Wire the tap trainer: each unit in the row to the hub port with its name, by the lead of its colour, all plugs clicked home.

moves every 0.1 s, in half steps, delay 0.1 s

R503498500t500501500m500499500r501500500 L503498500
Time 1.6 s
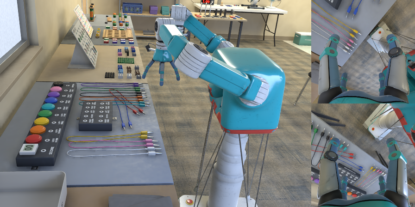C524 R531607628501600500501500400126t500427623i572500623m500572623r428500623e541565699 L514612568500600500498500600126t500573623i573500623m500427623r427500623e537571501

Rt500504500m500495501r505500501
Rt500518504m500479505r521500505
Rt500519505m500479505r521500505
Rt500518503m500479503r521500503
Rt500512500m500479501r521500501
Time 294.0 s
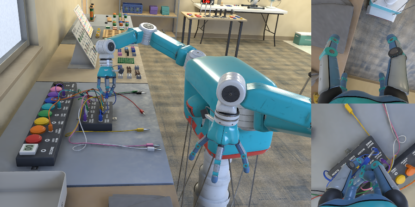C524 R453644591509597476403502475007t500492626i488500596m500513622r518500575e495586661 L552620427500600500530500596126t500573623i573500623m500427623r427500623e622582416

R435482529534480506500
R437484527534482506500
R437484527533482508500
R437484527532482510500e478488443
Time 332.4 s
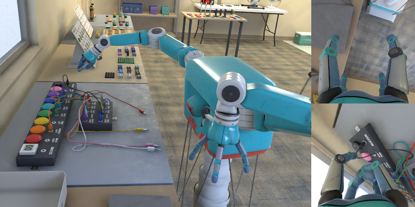C524 R404643674437577491523507403028t500473625i488500596m500515623r518500575e510593678 L552620427500600500530500596126t500573623i573500623m500427623r427500623e622582416

R557500412506502464500
R556508411506502464500
R556510408506502464500
R554510407505502462500
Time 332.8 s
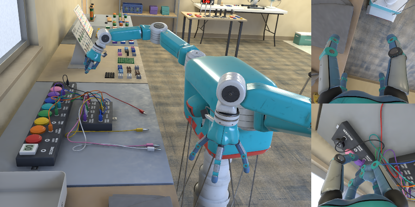C524 R417642657458591496523506403025t500477623i488500596m500515623r518500575e510587676 L552620427500600500530500595126t500573623i573500623m500427623r427500623e622582416

R554510407503502463500
R554512407503502463500
R556512408505502462500e459492458
R556512408505502462500e457490453
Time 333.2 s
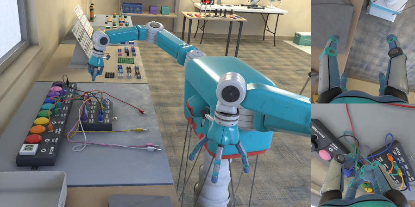C524 R430645638484599500523504403025t500477623i488500596m500515623r518500575e503586670 L552620427500600500530500596126t500573623i573500623m500427623r427500623e622582416

R556512408505502462500
R556512408505502462500
R554512409504502465500
R556514408504502465500
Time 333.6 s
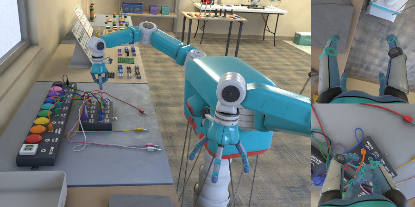C524 R443648618512599505522502402025t500477623i488500596m500515623r518500575e494585660 L552620427500600500530500596126t500573623i573500623m500427623r427500623e622582416

R557514410505502462500e458512436
R557514410505502462500e459516430
R556512408504502465500e462524430
R554514409504504465500e466528429
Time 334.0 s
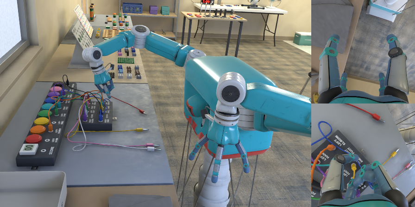C524 R456651599538592509521501402025t500477623i488500596m500515623r518500575e486588646 L552620427500600500530500596126t500573623i573500623m500427623r427500623e622582416

R557514410504504465500e470530428
R558518411504502465500e473536425
R556530418504502471500e480540433
R554544425502502477500e485546442
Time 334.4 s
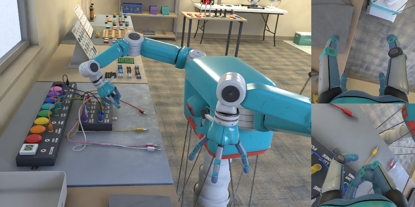C524 R469654580560579512519500402025t500477623i488500596m500515623r518500575e479594630 L552620427500600500530500596126t500573623i573500623m500427623r427500623e622582416

R544558450501502486500e490546461
R532562473
R519546489500502497500
R507518496
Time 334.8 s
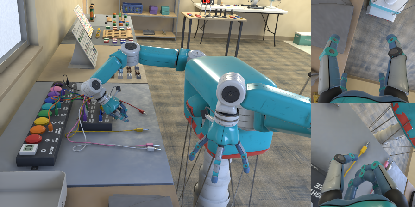C524 R479666569569571513518500402025t500477623i488500596m500515623r518500575e477604621 L552620427500600500530500596126t500573623i573500623m500427623r427500623e622582416

R502502499
R503500500
hold
hold
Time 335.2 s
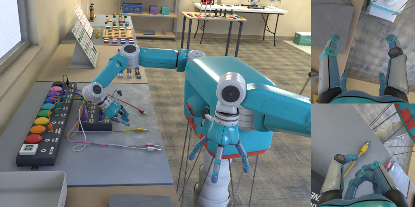C524 R480669568570570512517500401025t500477623i488500596m500515623r518500575e477606621 L552620427500600500530500596126t500573623i573500623m500427623r427500623e622582416

hold
R524506506
R547514510
R557520512498502501500
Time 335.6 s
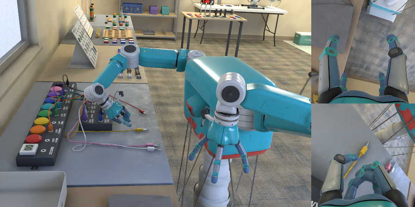C524 R484670569570570512517500401025t500477623i488500596m500515623r518500575e477606622 L552620427500600500530500595126t500573623i573500623m500427623r427500623e622582416

R552518508e504500526
R534518506e502500512
R513516502
R501516502
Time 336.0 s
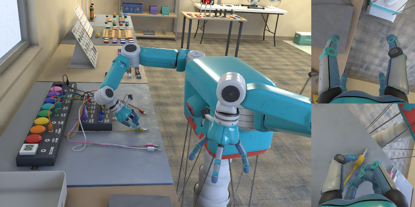C524 R492675571570571511516500401025t500477623i488500596m500515623r518500575e478606627 L552620427500600500530500596126t500573623i573500623m500427623r427500623e622582416

R500512500
R500510500
R500506500
R500504500
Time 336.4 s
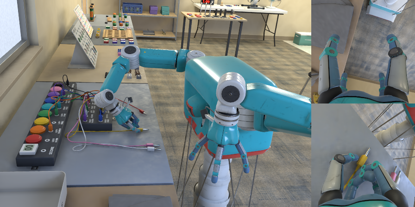C524 R492678571570571511516499401025t500477623i488500596m500515623r518500575e478608627 L552620427500600500530500595126t500573623i573500623m500427623r427500623e622582416

hold
hold
hold
Rt500515501m500485494
Rm500484492
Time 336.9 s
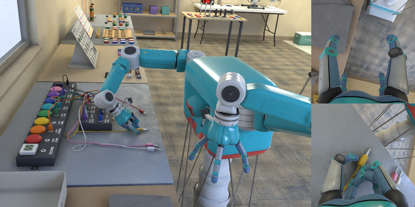C524 R492678571570571511516499401024t500477623i488500596m500514623r518500575e478609626 L552620427500600500530500596126t500573623i573500623m500427623r427500623e622582416

Rt500517498m500484491
Rt500520493m500483489
Rt500528484m500484488
R503498500t500529483
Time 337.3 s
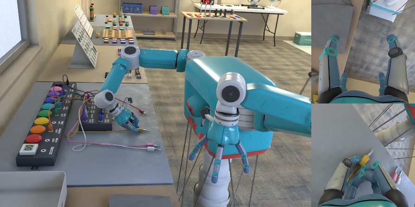C524 R492678571570571511516500401007t500487626i488500596m500507620r518500575e478609626 L552620427500600500530500596126t500573623i573500623m500427623r427500623e622582416

Rt500528483
Rt500528482
Rt500525485
hold
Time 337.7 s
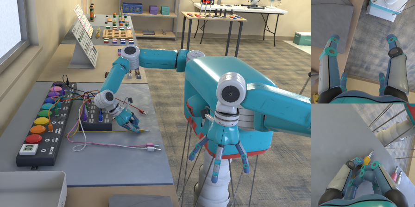C524 R492678571570571511516500401007t500493625i488500596m500514622r518500575e478609626 L552620427500600500530500596126t500573623i573500623m500427623r427500623e622582416

hold
R497464500501500502500
R490430501501498504500
R469414497498494513500
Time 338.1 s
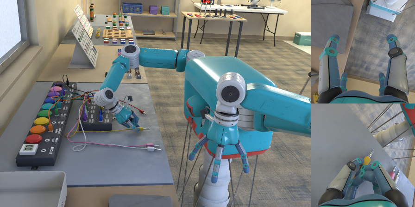C524 R491673571569571512516500401007t500493626i488500596m500514622r518500575e478607627 L552620427500600500530500596126t500573623i573500623m500427623r427500623e622582416

R449420496495490522500e503436495
R438438495495486531500
R436458496494484534500
R436472496493484535500
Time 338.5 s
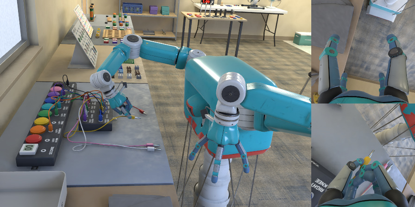C524 R480659570554583514525500403007t500494626i488500596m500515623r518500575e479595627 L552620427500600500530500596126t500573623i573500623m500427623r427500623e622582416

R435474498493484535500
R435474495491486536500
R436474496490486535500
R435474498490484535500e508474506
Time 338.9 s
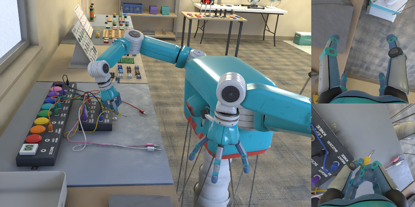C524 R465654568530595513535501406007t500494626i488500596m500515623r518500575e480589626 L552620427500600500530500595126t500573623i573500623m500427623r427500623e622582416

R435476498490484535500e508476506
R436476496490484535500e508480509
R436476499489484533500
R435474498487484534500
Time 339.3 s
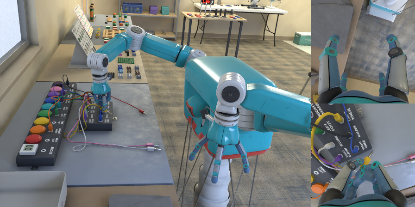C524 R451650567504600507546504411007t500494626i488500596m500515623r518500575e481585627 L552620427500600500530500596126t500573623i573500623m500427623r427500623e622582416

R435478498486486533500
R435476498484486534500
R435478500484486534500
R435476500484486534500e507498523
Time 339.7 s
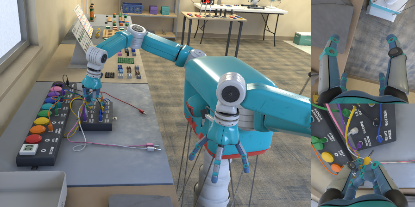C524 R436645566480598494554506416007t500494626i488500596m500515623r518500575e482584631 L552620427500600500530500596126t500573623i573500623m500427623r427500623e622582416

R433478499485486531500e506500519
R433476499483486533500
R435478500482486531500
R435478500482486531500
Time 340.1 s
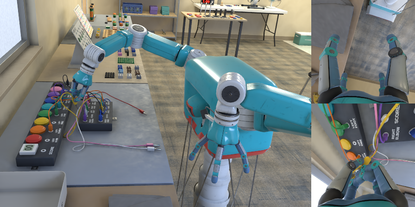C524 R421641565459589479561510421007t500494626i488500596m500515623r518500575e483584635 L552620427500600500530500595126t500573623i573500623m500427623r427500623e622582416

R432482500482486531500
R425502498481488530500
R425528498482488526500
R452556499487492516500
